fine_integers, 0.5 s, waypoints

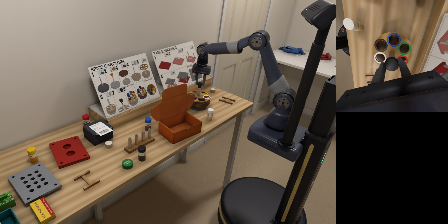R 570 129 172, -2 1 -100, 91 41 -1, 36. Base. Camera -407 1464 902, 59 -63 -50, -71 -70 5
56970,12892,17171,-16933,-26250,53,3626,0,0,0

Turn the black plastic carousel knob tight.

56952,12960,17094,-28134,-13743,288,2517,2,-2,0
